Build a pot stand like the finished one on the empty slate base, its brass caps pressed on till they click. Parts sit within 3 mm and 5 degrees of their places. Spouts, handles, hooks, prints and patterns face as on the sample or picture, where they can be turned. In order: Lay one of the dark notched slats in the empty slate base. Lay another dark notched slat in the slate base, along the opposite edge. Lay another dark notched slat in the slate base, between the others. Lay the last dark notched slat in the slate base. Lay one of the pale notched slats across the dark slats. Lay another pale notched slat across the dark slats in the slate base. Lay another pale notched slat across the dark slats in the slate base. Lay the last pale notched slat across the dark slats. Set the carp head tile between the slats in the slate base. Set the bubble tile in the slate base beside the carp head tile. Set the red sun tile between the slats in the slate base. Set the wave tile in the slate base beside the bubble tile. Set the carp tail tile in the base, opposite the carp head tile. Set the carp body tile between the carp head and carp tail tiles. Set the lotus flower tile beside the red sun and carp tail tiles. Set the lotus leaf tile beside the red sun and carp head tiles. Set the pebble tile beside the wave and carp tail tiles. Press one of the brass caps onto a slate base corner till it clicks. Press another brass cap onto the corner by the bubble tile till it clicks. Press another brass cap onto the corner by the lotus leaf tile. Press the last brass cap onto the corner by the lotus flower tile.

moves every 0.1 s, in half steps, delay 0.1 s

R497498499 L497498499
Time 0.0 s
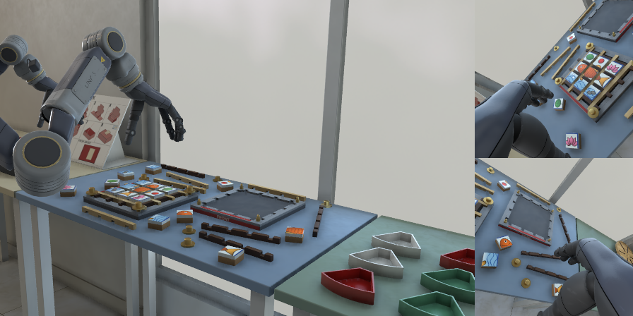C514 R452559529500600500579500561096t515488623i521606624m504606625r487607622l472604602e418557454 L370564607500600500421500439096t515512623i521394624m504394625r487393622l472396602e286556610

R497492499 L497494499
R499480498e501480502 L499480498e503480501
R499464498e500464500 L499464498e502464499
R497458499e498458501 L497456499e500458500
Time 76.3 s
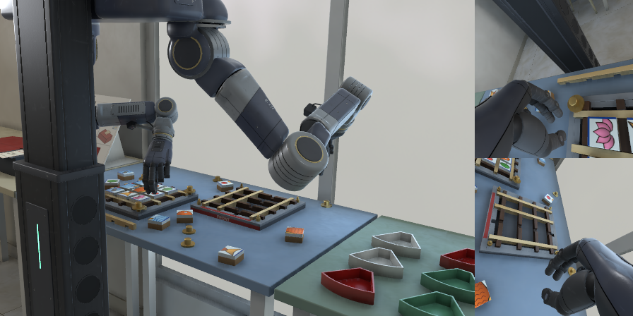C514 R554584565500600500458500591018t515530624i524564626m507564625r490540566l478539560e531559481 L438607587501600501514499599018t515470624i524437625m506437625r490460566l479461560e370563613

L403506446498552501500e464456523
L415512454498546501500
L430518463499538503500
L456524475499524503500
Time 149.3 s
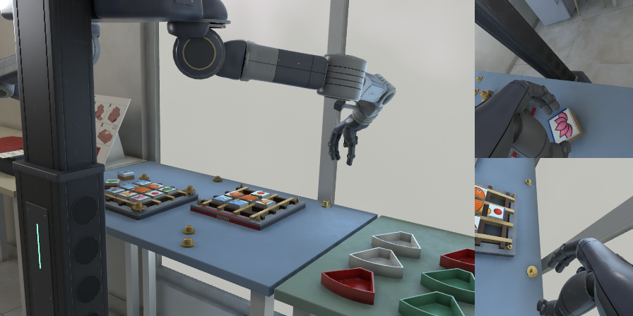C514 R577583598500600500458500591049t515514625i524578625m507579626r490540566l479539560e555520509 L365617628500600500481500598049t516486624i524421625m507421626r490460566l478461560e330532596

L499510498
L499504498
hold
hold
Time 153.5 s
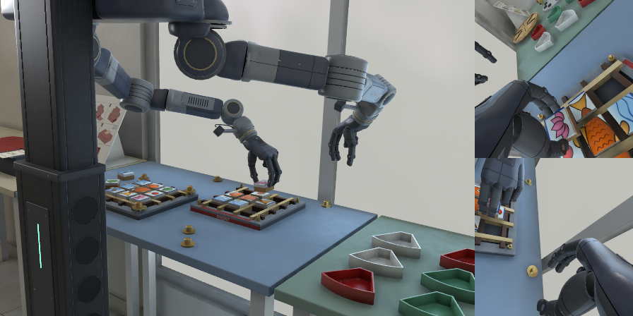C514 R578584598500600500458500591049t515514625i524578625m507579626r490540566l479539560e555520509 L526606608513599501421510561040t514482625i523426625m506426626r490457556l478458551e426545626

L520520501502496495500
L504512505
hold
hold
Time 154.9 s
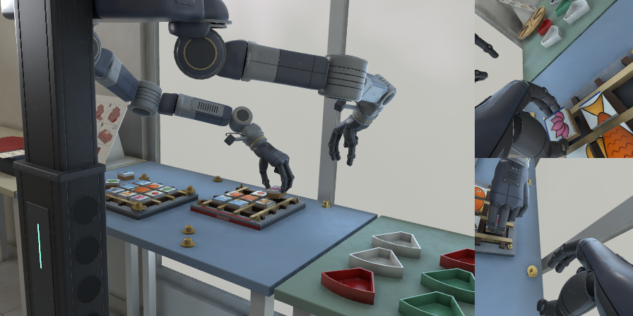C514 R577584598500600500458500591049t515514625i524578625m507579626r490540566l479539560e555520509 L531610608515599502420511559040t514482624i523426625m506426626r490457556l478458551e428547624

L496506495501500497500
L495506498
L490508497
L488508498
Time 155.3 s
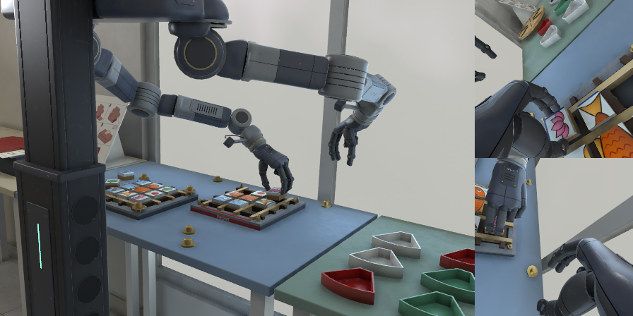C514 R577584598500600500458500591049t515514625i524578625m507579626r490540566l479539560e555520509 L531612608517599503420512559040t514482624i523426625m506426626r490457556l478458551e427548623

L493506498500500506500
L500504500499500513500
L504506500498500516500
L504508500498500516500
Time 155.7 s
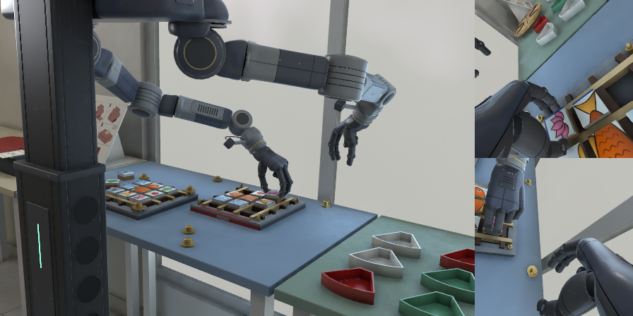C514 R577584598500600500458500591049t515514625i524578625m507579626r490540566l479539560e555520509 L530613608512599503419508559040t514481624i523426625m506426626r490457556l478458551e429547623

L504506500498500512500
L502504499497500508500t502491499
L499500498498500505500
L497498499501500502500
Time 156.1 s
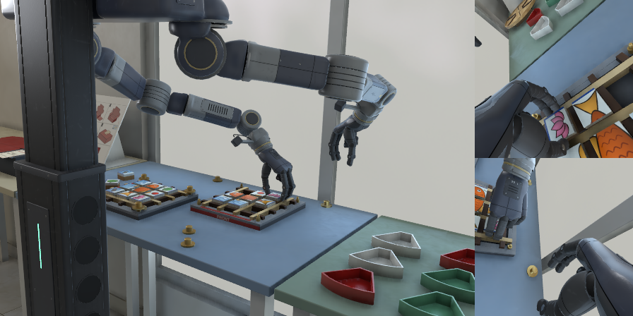C514 R577584598500600500458500591049t515514625i524578625m507579626r490540566l479539560e555520509 L531615608501600500419501559040t515482624i523426625m506426626r490457556l478458551e437545619

hold
hold
Lt500495499i500502499m500502499
L497494499t499500500i500501500m500501500
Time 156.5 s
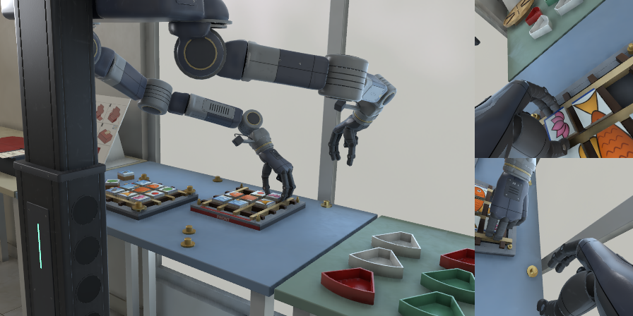C514 R577584598500600500458500591049t515514625i524578625m507579626r490540566l479539560e555520509 L531615608501600501419500559041t515482624i523426625m506426626r490457556l478458551e437545619

L497488499t500502500i500498500m500498500
L496482500t500503500i500497500m500497500
L490472502500494500500t500503500i500496500m500496500
L484466504501488502500t500502500m500496500r500501502l500501501e478482526
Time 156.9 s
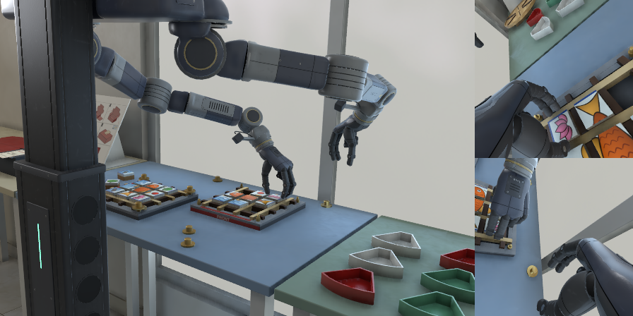C514 R577584598500600500458500591049t515514625i524578625m507579626r490540566l479539560e555520509 L531613608501600501419500558046t515485624i524424625m506424626r490457556l478458551e436544620

L466472511501472502500r500502504l500501502e455484539
L446482515500456500500r500501503l501502505e430488547
L429492517498444501500t500499500r500501506l501501503e415498542
L422496520498438501500l501501505e411516526
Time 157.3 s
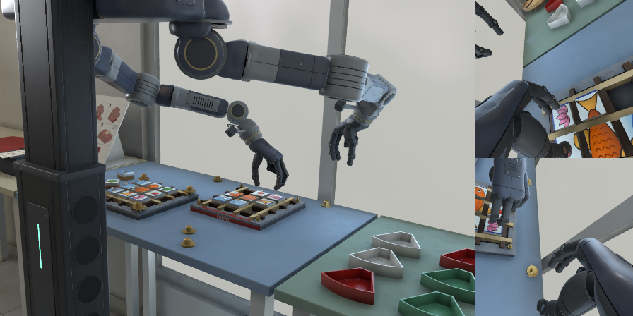C514 R577584598500600500458500591049t515514625i524578625m507579626r490540566l479539560e555520509 L522608611500600502406499535050t515486624i524422625m506421626r490459560l478460554e425541629

L419496519498436501500r500500504l500501504
L418496522500434500500m500501499r500500502l501501503
L414498523500434500500r500500502l500500501
L411498524500436500500l500500501
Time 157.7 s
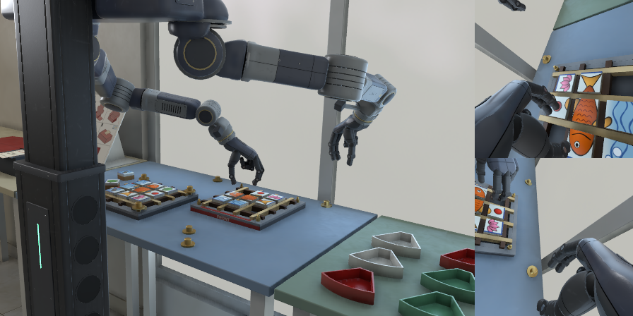C514 R577584598500600500458500591049t515514625i524578625m507579626r490540566l479539560e555520509 L504607616500600501401500487049t515485624i524422625m506421625r490459565l479461559e405545633

L408500528500438500500l500500501
L406500529501438502500e430542463
L404500529499440503500e436534463
L402500530499442503500r500501500e437530460
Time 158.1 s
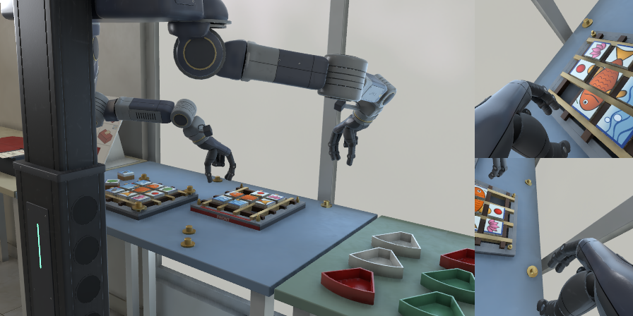C514 R577583598500600500458500591049t515514625i524578625m507579626r490540566l479539560e555520509 L484607622501600500418501442048t515485624i524422625m506422625r490459566l478461560e387556625

L400502529501444502500e438524458
L398502530501446502500e438516458
L394502531499450503500e438508458
L392502532500454504500e437502460
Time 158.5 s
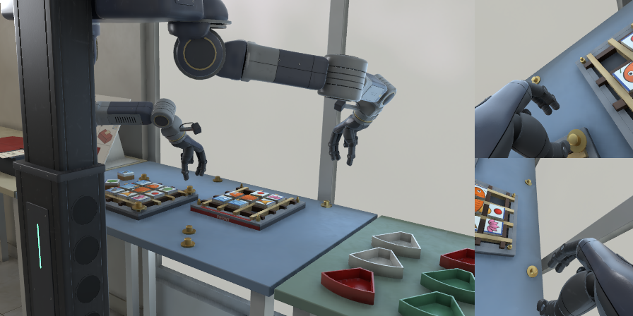C514 R577583598500600500458500591049t515514625i524578625m507579626r490540566l479539560e555520509 L460606630502600500453501412048t515485624i524422625m506422625r490460566l479461560e367562613

L391502530500456504500e437494460
L391502530499460503500e435486461
L390502533499464503500e433478460
L390502533499466503500e434464468
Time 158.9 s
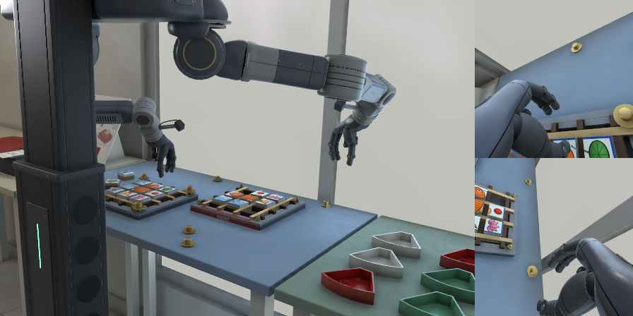C514 R577584598500600500458500591049t515514625i524578625m507579626r490540566l479539560e555520509 L436607637501600500482500402048t515485624i524422625m506422625r490460566l479461560e352559604

L392500532501470502500e433452471
L392500532501476502500e434450464
L391502530498480501500e434430474
L393502529500484500500e440402496
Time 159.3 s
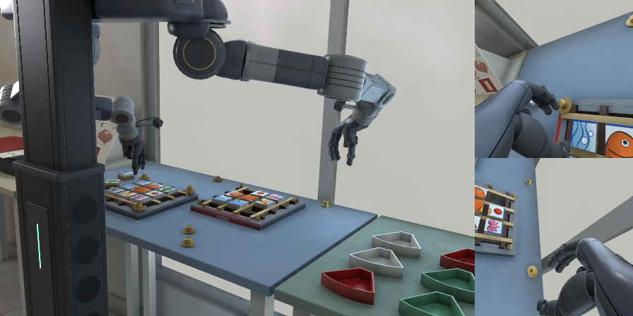C514 R577584598500600500458500591049t515514625i524578625m507579626r490540566l479539560e555520509 L415607643500600500501500400048t515485624i524422625m506422625r490460566l479461560e340550598

L405506527500488500500e452404499
L421510523500492500500e468424495
L448514514e487456499
L474516506500498500500e498480507
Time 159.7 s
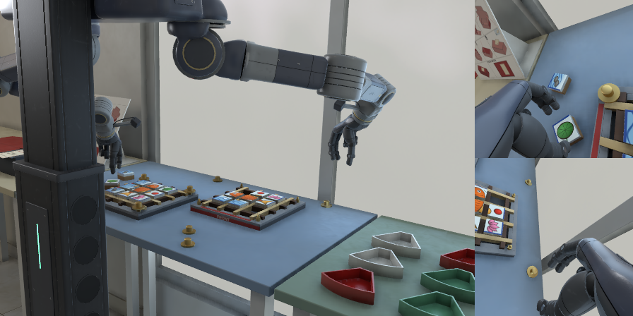C514 R577583598500600500458500591049t515514625i524578625m507579626r490540566l479539560e555520509 L395609649500600500509500400048t515485624i524422625m506422625r490460566l479461560e328529595

L492512501
hold
hold
hold
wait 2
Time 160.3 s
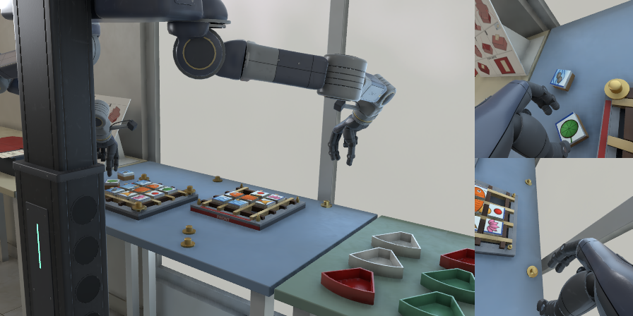C514 R577583598500600500458500591049t515514625i524578625m507579626r490540566l479539560e555520509 L394611650500600500509500400048t515485624i524422625m506422625r490460566l479461560e328528596

L501500497
hold
L501498497
hold
hold
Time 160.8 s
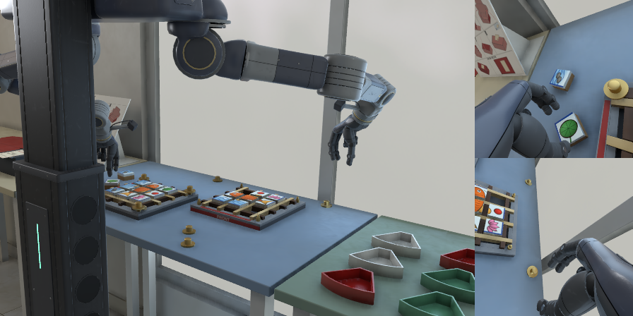C514 R577584598500600500458500591049t515514625i524578625m507579626r490540566l479539560e555520509 L394611649500600500509500400048t515485624i524422625m506422625r490460566l479461560e329528596

L497508499
L496516500
L497522499
L497524499501498502500
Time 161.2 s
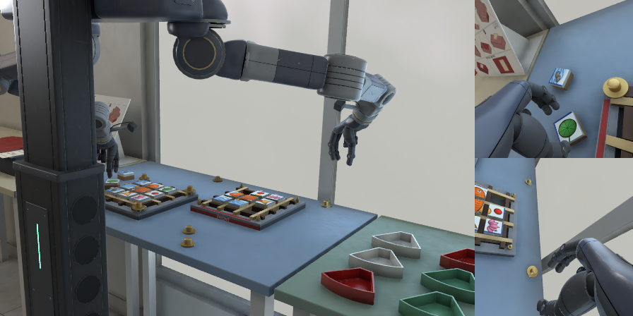C514 R577583598500600500458500591049t515514625i524578625m507579626r490540566l479539560e555520509 L394613649500600500509500400048t515485624i524422625m506422625r490460566l479461560e329530596

L497524499
L499522498500500500500
L499518498
L499512498
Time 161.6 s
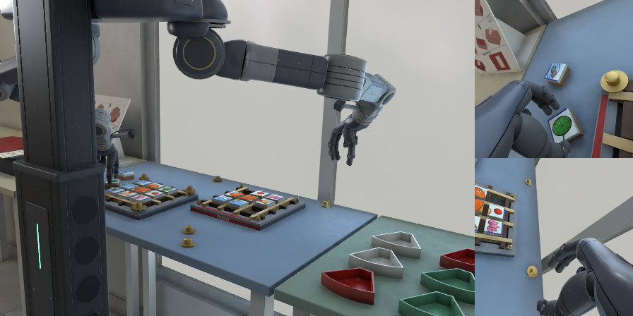C514 R577584598500600500458500591049t515514625i524578625m507579626r490540566l479539560e555520509 L394619649500600500510500400048t515485624i524422625m506422625r490460566l479461560e330534595

hold
L499500498
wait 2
Lt500495500i500505500m500504500
hold
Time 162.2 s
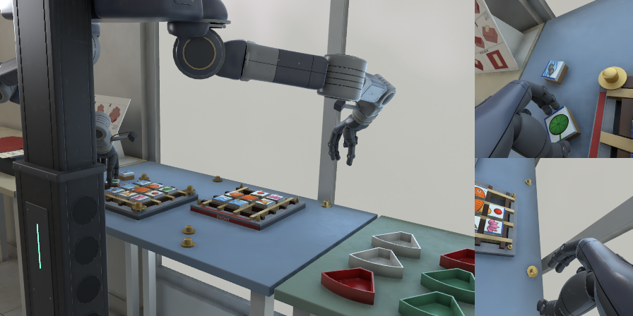C514 R577583598500600500458500591049t515514625i524578625m507579626r490540566l479539560e555520509 L394620649500600500510500400048t515485624i524422625m506422625r490460566l479461560e330535595

Lt500495500i500505500m500504500
Lt500500499i501500500m500499500
Lt500495499i500502500m500501500l500500499
Lt501491498i499504499m500503499r500500497l501500497
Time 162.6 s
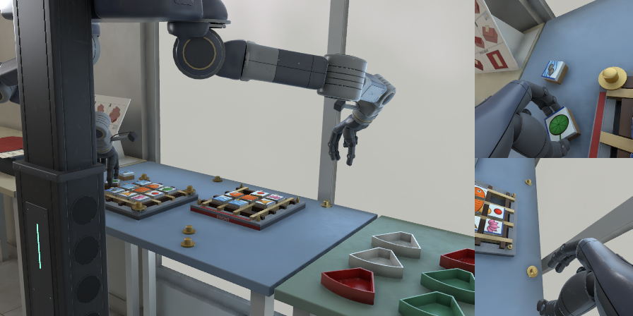C514 R577583598500600500458500591049t515514625i524578625m507579626r490540566l479539560e555520509 L394620649500600500510500400043t515483624i524425625m506424625r490460566l479461560e330535595

L499494498t501491499m500504499e499492509
L499486498i499505499m500504499r500500497l501499497
L501472497r500500497l501500498
L504456499500502500500r500500497l500500498
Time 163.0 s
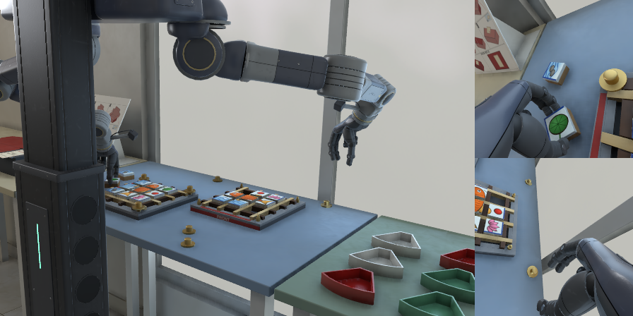C514 R577584598500600500458500591049t515514625i524578625m507579626r490540566l479539560e555520509 L394618649500600500510500400041t515481624i523425625m506425625r490460562l479460556e330533596

L521446494500504500500r500500497l500500498
L547446488500508500500
L571456483500514500500r500499497l500499498e526500550
L593472479500518500500e543518565
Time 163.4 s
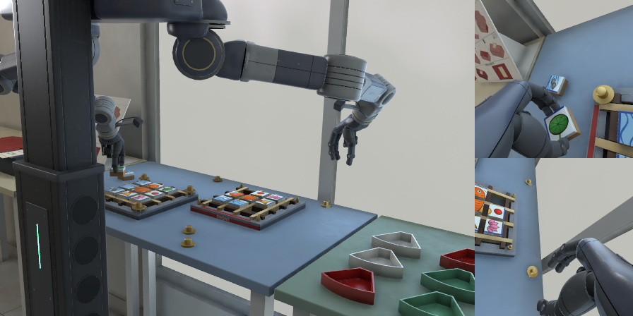C514 R577583598500600500458500591049t515514625i524578625m507579626r490540566l479539560e555520509 L404606647500600500503500400041t515481624i523425625m506425625r490460559l479460553e332529602

L604486476500518500500e560536571
L606496475499520498500r499499499l500499498e569542565
L606500475499520498500e575542561
L606498473500520500500e586540559
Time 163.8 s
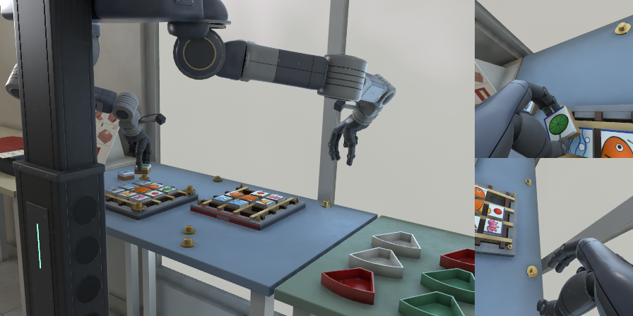C514 R577584598500600500458500591049t515514625i524578625m507579626r490540566l479539560e555520509 L428604642500600500488500401041t515481624i523425625m506425625r490459557l478459551e347538617

L604498474500520500500r500498499e589538551
L604500476502520499500e593534545
L606500475504520499500e599528538
L606498473504520500500e603522532
